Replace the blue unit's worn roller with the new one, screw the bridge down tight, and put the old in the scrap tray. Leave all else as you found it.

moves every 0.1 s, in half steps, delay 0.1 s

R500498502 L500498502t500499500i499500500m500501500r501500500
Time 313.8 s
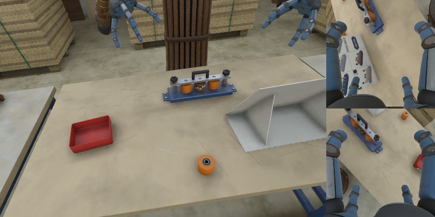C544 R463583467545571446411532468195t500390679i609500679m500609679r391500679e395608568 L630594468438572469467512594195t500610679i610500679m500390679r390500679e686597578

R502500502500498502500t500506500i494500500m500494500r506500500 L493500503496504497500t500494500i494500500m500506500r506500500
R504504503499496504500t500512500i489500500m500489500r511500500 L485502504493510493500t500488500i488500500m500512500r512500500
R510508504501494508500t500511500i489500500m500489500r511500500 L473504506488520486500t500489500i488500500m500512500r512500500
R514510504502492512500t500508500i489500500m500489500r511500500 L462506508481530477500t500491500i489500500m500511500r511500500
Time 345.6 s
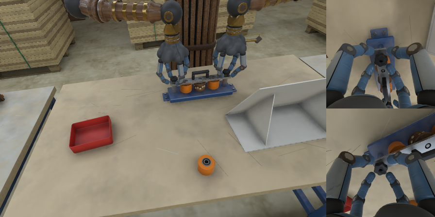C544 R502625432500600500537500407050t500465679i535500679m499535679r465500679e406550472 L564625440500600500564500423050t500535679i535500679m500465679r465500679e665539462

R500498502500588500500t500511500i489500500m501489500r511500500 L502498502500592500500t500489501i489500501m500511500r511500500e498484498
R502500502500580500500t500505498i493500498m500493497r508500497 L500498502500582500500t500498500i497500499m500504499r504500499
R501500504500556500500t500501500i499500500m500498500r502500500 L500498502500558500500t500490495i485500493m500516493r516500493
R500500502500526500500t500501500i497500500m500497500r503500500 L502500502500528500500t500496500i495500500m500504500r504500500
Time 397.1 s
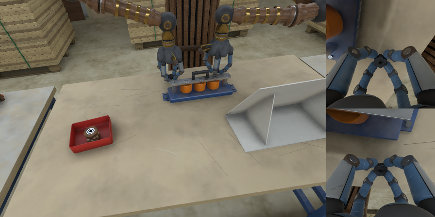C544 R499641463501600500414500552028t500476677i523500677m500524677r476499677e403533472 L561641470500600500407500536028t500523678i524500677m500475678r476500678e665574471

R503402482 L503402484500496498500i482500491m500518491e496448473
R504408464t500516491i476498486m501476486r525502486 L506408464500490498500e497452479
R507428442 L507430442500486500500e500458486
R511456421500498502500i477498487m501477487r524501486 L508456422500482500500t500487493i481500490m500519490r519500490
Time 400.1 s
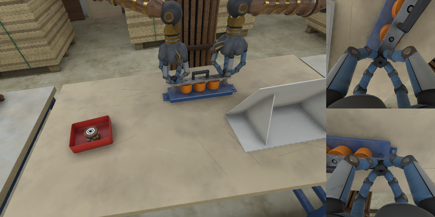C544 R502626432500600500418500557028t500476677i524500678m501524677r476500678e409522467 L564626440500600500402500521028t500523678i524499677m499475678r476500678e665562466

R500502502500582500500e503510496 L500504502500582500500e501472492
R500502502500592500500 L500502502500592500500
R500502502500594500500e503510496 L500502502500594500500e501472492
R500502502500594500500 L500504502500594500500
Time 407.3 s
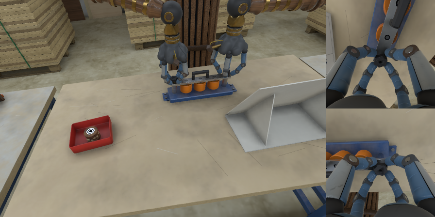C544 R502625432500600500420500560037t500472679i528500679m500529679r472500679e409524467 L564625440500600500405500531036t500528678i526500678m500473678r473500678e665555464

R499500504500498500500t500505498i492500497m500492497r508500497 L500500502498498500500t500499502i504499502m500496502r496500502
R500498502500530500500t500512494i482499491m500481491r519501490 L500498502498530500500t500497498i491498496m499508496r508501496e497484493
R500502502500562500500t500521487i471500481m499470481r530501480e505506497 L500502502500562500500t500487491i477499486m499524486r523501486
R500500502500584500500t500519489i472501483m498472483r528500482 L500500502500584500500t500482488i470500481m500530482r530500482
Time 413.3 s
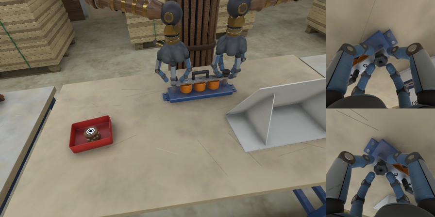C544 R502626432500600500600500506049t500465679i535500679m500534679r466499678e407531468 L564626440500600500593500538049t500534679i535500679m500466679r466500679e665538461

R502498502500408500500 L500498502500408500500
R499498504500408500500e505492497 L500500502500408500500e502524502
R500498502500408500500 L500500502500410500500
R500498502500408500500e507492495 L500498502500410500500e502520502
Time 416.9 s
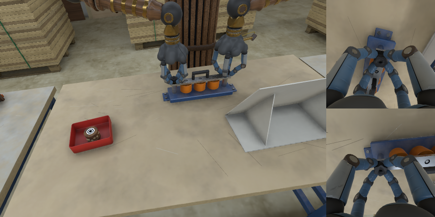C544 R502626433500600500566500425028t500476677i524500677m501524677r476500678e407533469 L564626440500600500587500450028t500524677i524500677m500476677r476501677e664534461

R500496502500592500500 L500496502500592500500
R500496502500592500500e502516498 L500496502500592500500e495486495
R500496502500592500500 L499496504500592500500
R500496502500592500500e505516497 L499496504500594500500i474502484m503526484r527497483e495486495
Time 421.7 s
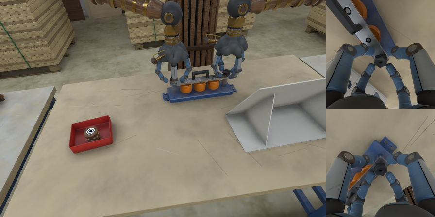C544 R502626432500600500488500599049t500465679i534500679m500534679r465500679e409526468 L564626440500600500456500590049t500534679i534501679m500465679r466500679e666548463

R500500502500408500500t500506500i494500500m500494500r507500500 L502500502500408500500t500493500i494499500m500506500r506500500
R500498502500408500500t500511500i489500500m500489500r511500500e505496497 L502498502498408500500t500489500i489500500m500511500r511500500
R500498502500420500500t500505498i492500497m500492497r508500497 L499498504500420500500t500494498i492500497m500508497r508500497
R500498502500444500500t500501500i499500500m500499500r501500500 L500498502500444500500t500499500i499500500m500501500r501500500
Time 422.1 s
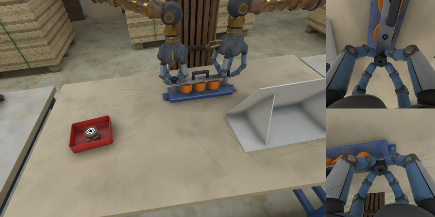C544 R502626432500600500426500567035t500473679i527500679m500527679r472500679e409524467 L564626440500600500408500539035t500526679i528500679m500472679r472500679e666553464

R500498502500474500500t500503500i497500500m500501500r499500500 L500500502500474498500t500498500i497500500m500499500r500500501
R500498502500506500500t500507498i490500496m500490496r511500496 L500500502500508500500t500493498i491500497m500510497r509500497e497492495
R500500502500540500500t500516492i476500487m500476487r525500487e502502498 L500500502498540500500t500484492i478500488m500523488r523500488e503484496
R500498502500570500500t500519489i472500483m500471483r529500483 L502498502498570500500t500481489i473500484m500528484r528500483
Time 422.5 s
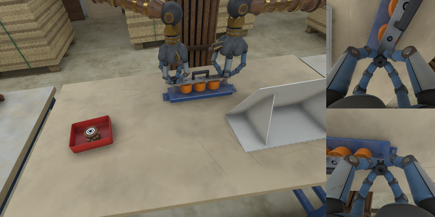C544 R502626432500600500420500559030t500475678i524500678m500525677r475500678e409524467 L564626440500600500405500530029t500524678i524500678m500475678r475500678e665555464

R502498502498588500500r528500483e500506498 L502496502500588500500t500483490i476500486m501525486r526499485e499476494
R502498502498592500500i473500483 L500496502500592500500m501524486r525499485
R500496502500592500500t500517490i474500484r527500484e502510498 L500496502500592500500t500485491i478501487m501522487r523499487e499474494
R500496502500592500500m500474485r526500484 L500496502500592500500i479501488m501522488
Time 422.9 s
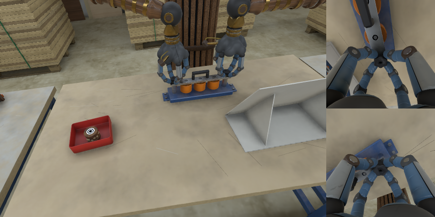C544 R502626432500600500474500596028t500476677i523500677m500524677r476500677e409525468 L564626440500600500444500583027t500523677i523500677m500476677r476501677e666551464

R502498502500592500500t500516491i475501485r526499485e502510498 L500496502500592500500t500485492r522499487e497472493
R502498502500592500500 L500496502500592500500
R500496502500592500500m500475486r525499485e505508497 L500496502500592500500
R500496502500594500500 L500496502500592500500
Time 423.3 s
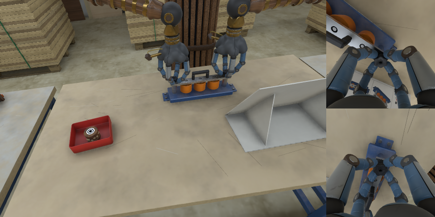C544 R502626433500600500544500590028t500476677i523500677m500523677r476500677e408527468 L564627440500600500512500599028t500523678i523500677m500476677r476501678e665545462

R500498502500594500500e502512498 L500496502500592500500e499482496
R500498502500592500500 L500496502500592500500
R500498502500592500500e502512498 L500496502500594500500e497480495
R500498502500592500500i476500486m500476486r525499486 L500496502500594500500
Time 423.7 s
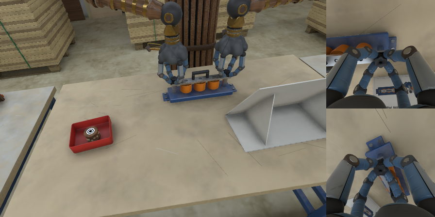C544 R502626433500600500593500538028t500476677i523500677m500524677r476500677e408529468 L564627440500600500575500566028t500523678i523500677m500476677r476501678e665541462

R500498502500592500500e502512498 L500496502500592500500e495480495
R500498502500592500500 L500496502500592500500
R500498502500592500500e500512498 L500496502500592500500i480501488m501521488r521498488e495484495
R500498502500592500500 L500496502500592500500
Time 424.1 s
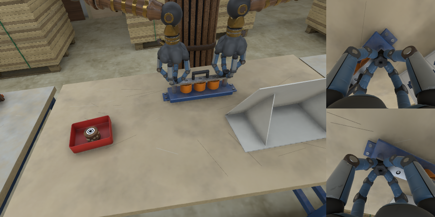C544 R502626433500600500594500467028t500476677i523499677m500524677r476500677e407531468 L564627440500600500600500500028t500523678i523500677m500476677r476501677e664536461

R500498502500592500500 L500496502500592500500e497482495
R500498502500592500500 L500496502500592502500
R500498502500592500500e502512498 L500496502500592500500e498488498
R500498502500592500500 L500496502498592500500
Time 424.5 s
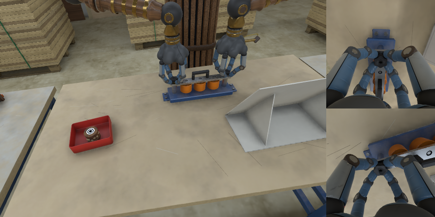C544 R502626432500600500549500413028t500476677i524499677m500524677r476500677e407535469 L564627440500600500575500434028t500523678i523500677m500476677r476500677e664533461

R500498502500592500500e502514500 L498496502500592500500e492484497
R500498502500592500500 L498496502500592500500
R500498502500592500500e500516500 L499496504500592500500e498488498
R500498502500592500500 L499496504500592500500
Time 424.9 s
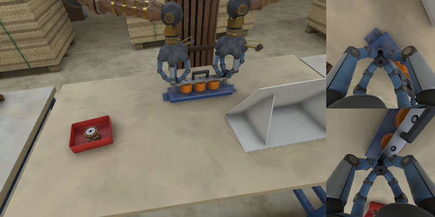C544 R502626432500600500479500402028t500476677i523499677m500523677r476500677e407537469 L564627440500600500513500401028t500523678i524500677m501476677r476500677e663529460

R500498502500592500500e502518500 L499496504500592500500e494486497
R500498502498594500500 L499496504500592502500
R500498502498594500500e500520502 L499496504500594500500
R500498502500592500500t501516491i477501486m499477486r524498485 L499496504500594500500
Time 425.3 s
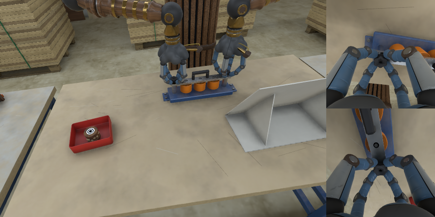C544 R502627432500600500419500441028t500476677i523499677m500523677r476500677e406541470 L564627440500600500444500417028t500523678i524501677m501476677r476500677e662527460

R500498502500582500500t500508496i488501494m500488494r513499494e502518500 L500496502500582500500t500492496i489501495m500511495r511500495e494490497
R500496502500566500500t500499500i500499500m501500500r501500500 L500496502500566500500t500501500i499500500m500501500r501500500
R502498502498544500500i501500500m500501500r499500500 L499496504500544500500i501500500m500499500r499500500
R502498502498518500500t500499500i501500500m500501500r499500500 L499498504500518500500t500502500i501500500m500499500r499500500
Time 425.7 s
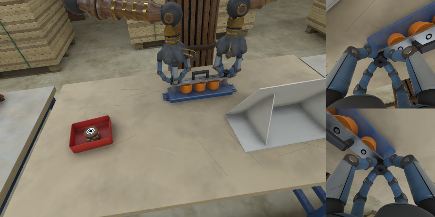C544 R502626432500600500400500494030t500474678i525499678m500525678r475500678e406545470 L564626440500600500408500462030t500525678i525500678m500475678r475500678e661524459

R500498502500504500500t500499499i501500499m500501499r499500499 Lt500502500i501501499m500499499r498500499
Rt500498499i502500499m500502499r498500499 L502498502t500503500i502501499m500498499r497500500
Rt500492500i508501500m500508500r492500500 Lt500507500i507501500m500492500r493500500
Rt500492501i508501501m500508501r492500501 Lt500507501i508500501r493500501
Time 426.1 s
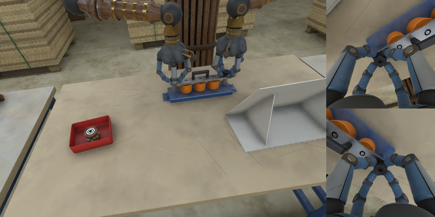C544 R502626432500600500400500499035t500472677i527499677m500527677r473500677e406546471 L564626440500600500406500466035t500528678i527500677m500472677r473500678e661524459

R502498502500486500500t500495501 L500500502500488500500i506500501
R502498502500464500500i503500501m500503501e503488494 L500500502500466500500m500498501r497500501e500504498
R500498502500442500500t500500501 L502498502500442500500t500501500
R499498504500422500500e503484494 L502498502500422500500e500510498
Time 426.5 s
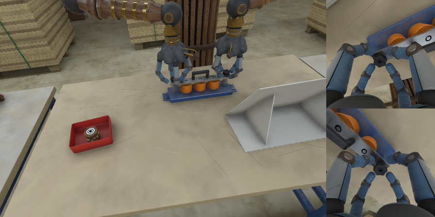C544 R502626432500600500402500480048t500466678i534500678m500534678r466500678e406544470 L564626440500600500414500449048t500534679i534500678m500466678r467500679e662525459

R501500504500412500500 L500498502500410500500t500501500r499500500
R502498502500408500500e505484495 L500498502500408500500e500512500
R502498502500408500500 L502500502500408500500
R500498502500408500500t500499500e505484495 L502498500498408500500
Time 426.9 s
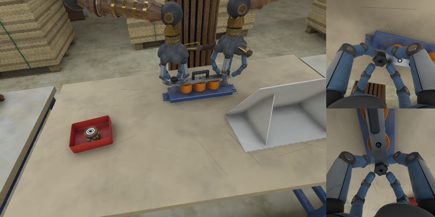C544 R502626433500600500437500422049t500466679i534500678m500534678r466500678e406541470 L564626440500600500466500406049t500535679i534500678m500466679r466500679e662527460

R500498502500408500500 L500498502498408500500
R500498502500408500500e505484495 L497498504500408500500e498512498
R502500502500408500500 L500500502500408500500
R500498502500408500500e505484495 L502500502500408500500e502514500
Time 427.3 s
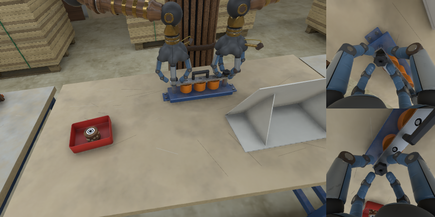C544 R502626433500600500505500400049t500465679i534500678m500534678r466500678e406537469 L564626440500600500537500407049t500535679i534500678m500466679r466500679e663530460

R500498502500408500500 L502500502500408500500
R502498502500408500500 L500498502500408500500e500516500
R502498502500408500500 L500498502500408500500
R500498502500408500500e505488495 L500498502500408500500e502516500
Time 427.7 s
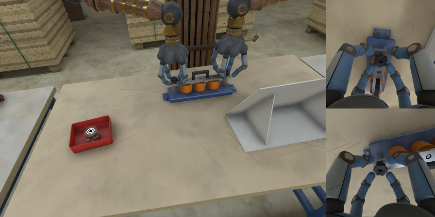C544 R502626433500600500570500428049t500465679i534500678m500534678r466500678e407534469 L564626440500600500589500455049t500535679i534500678m500466679r466500679e664533461

R500500502500408500500 L500500502500408500500
R500498502500408500500e507490495 L500500502500408500500e500516500
R500498502500408500500 L500500502500408500500
R500498502500408500500e507488495 L502498502500408500500
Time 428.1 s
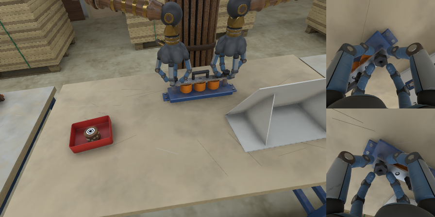C544 R502626432500600500600500492049t500465679i534500678m500534678r466500678e407531468 L564626440500600500597500526049t500535679i534500678m500466679r466500679e664536461

R500498502500408500500 L502498502500408500500
R502498502498408500500 L500498502500410500500e502522502
R502500502498408500500 L500500502500408500500e498516500
R500498502500408500500e505492497 L500500502500408500500
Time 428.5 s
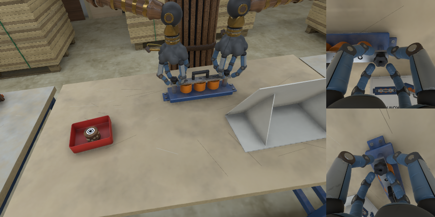C544 R502626432500600500580500560049t500465679i534500678m500534678r466500678e408528468 L564626440500600500556500583049t500535679i534500678m500466679r466500679e665541462

R500498502500410500500 L499498504500408500500
R500498502500410500500e507490495 L500498502500408500500
R499498504500408500500 L500500502500408500500
R502498502498408500500 L502500502500408500500e501524504
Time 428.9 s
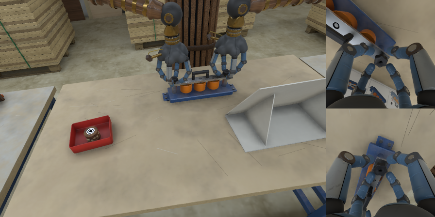C544 R502626432500600500520500598049t500465679i534500678m500534678r466500678e409526467 L564626440500600500487500599049t500535679i534500678m500466679r466500679e665545462

R502500502498408500500 L502500502500408500500
R500498502500408500500t500502500i499500501m500499501r501500501e505492497 L500498502498408500500t500498500i499500501m500502500r502500500
R500498502500408500500t500508500i493500501m500494501r507500501 L500498502498408500500t500492500i494500501m500507500r507500500
R500498502500408500500t500512500i488500500m500489500r512500500 L500498502500410500500t500488500i489500500m500512500r512500500e499526504
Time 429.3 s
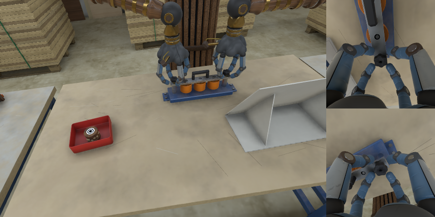C544 R502626432500600500450500587048t500466679i534500679m500534679r466500679e409524467 L564626440500600500424500565047t500533679i534501679m500467679r466500679e666551464

R500498502500424500500t500512500i487500500m500487500r513500500 L501500504500426500500t500488500i487499500m500512500r512500500
R500500502500450500500t500504498i493500497m500493497r507500497e505496497 L500498502500450500500t500496499i493499498m500506498r506500498
R499500504500482500500t500504496i490500494m500492495r508501495 L500500502500480500500t500496496i493500495m499509494r506500495
R500500502500512500500t500506495i490500493m500492494r509501494 L500500502500512500500t500495496i492500494m499509494r507501495
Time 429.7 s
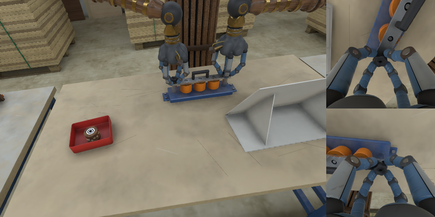C544 R502626432500600500415500553031t500474679i526500680m500525679r474499680e409523467 L564626440500600500402500522031t500525680i525500680m501474680r475500679e666556465

R502498502500544500500i489500494m500492496 L500498502500544500500i492500495m499509495r508501496e497480493
R501498504500574500500t500507497i488501494m500491496r511500495 L500498502500574500500t500494497i491500496m501511495r509500496
R499498504500588500500i486503493m499489495r512499494e498508500 L500498502500588500500t500493496i490500495m504512494r510499495
R500498502500592500500t500507497i484504492m498488494r513499494 L500498502500592500500t500492495i489500494m509514493
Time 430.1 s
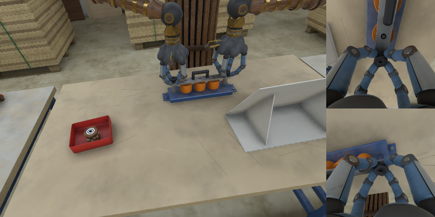C544 R502627432500600500444500583030t500475678i527498679m501525678r475500678e409524467 L564627440500600500419500559032t500525678i525500678m493474678r476501678e666553464

R502498502500594500500t500508496i483504492m498487494r514499493e502510498 L498498502500594502500t500491495i487500493m513515492r511499494e497472493
R500496502500592500500t500509495i486502493m498486493r515499492 L500496502500592502500i486500493m502512494r512500494
R500496502500592500500t500510495i485502492m498484492r516499492e502510498 L500496502500592502500t500490495i485499492m500513493r513501493
R502496502500592500500t500511495i484502492m498483491r517499491 L498496502500592500500
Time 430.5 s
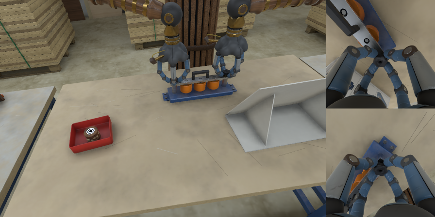C544 R502627432500600500512500599030t500476678i524500678m501525678r475500678e409526468 L565627440500600500478500598028t500524677i525501678m496476677r476500677e666547463

R502496502500592500500t500511494i483502491m498482490r518499490e502510498 L498496502500592500500t500489494i483499491m501515492r515501492e493476493
R500496502500592500500t500512494i482502491m498481490r519499490 L498496502500592500500t500488494i482500490m502516491r516501491
R502496502500592500500t500513493i481502490m498480489r520499489e505510497 L500496502500592500500t500487493i481500490m502517491r518500490
R502496502500592500500i480502489m497479488r521499488 L500496502500592500500e497480495
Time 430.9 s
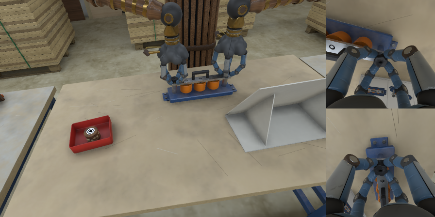C544 R502627432500600500575500566029t500476678i524500678m501525678r475500678e408528468 L564627440500600500548500588028t500524677i524500677m494477677r476501677e665542462

R502496502500592500500t500514492i479502488m497478487r522499487 L500496502500592500500t500486493i479501489m502519490r519500489
R500496502500584500500t500515492i478502488m497477487r523499487 L500496502500584500500t500485492i478501488m502520489r521500488e495482495
R500496502500566500500t500516491i477502487m497476486r524499486 L500496502500566500500m502521488r522500487
R500496502500544500500i476502486m497475485r525499485 L500496502500544502500t500484491i476501486m502522487r523500487
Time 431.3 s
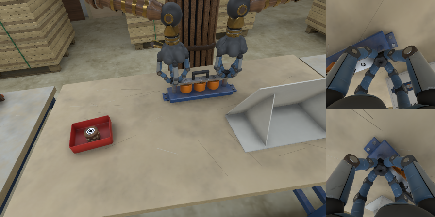C544 R502627433500600500600500506029t500476678i524500678m501525678r476500678e408530468 L564627440500600500592500539027t500524677i524500677m494477676r476501677e664538461

R500496502500520500500t500517491i475502486m497474485r526499485 L500496502500520502500
Rt500518490i474502485m497473484r527499484 Lt500482490i474501485m501524486r525500485
Rt500516491i476502486m497475485r526499485
Rt500519489i473502483m497471482r529499482 Lt500481489i473501483m501526484r526500484
Rt500520488i471502482m497470481r530499481 Lt500480489i472502483r528500483
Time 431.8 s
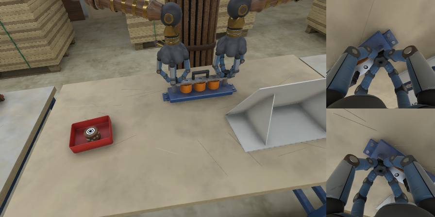C544 R502627433500600500600500492029t500476678i524500678m501524678r476499678e407531468 L564627440500600500597500526027t500524677i524500677m494477676r476501677e665537461

R502496502498504502500m497469480r531499480 L500496502500502500500t500479488i471502482m501527483r528500482
R502496500498522502500t500521488i470502481m497468480r532500480e503498496 L500496502500520500500i470502481m501528482r529500481
R500496500500540500500t500522487i469502480m497467479r533500478 L500496502498542500500t500478487i469502480m501529481r530500481
R500496500500550500500 L500494502498550500500e498488498
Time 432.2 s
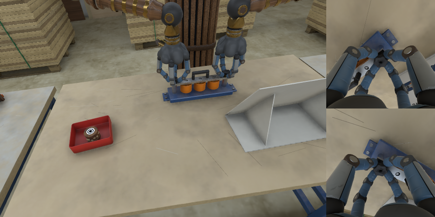C544 R502627433500600500598500481028t500476677i524499678m501524677r476500678e408531468 L564627440500600500599500515027t500524677i524501677m493478676r476501677e664537461

R500496502500554500500 L500494502500552500500
R500496502500554500500 L500496502500552500500
R500496502498552500500i468507479m495467478r533497478e500504498 L500494502500552500500e497486495
R500496502498552500500t500517490i474505485m494473484r527497484 L500494502500552500500
